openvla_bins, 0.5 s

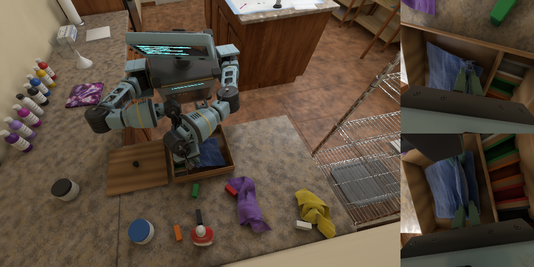R -40 45 955, 42 74 53, -91 35 22, 9. L -21 132 896, 38 48 79, -91 36 21, 9. Base. Camera 1763, -5 -57 -82

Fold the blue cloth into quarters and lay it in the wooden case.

143 96 87 126 122 132 14 143 96 89 120 123 135 16 128 128 128
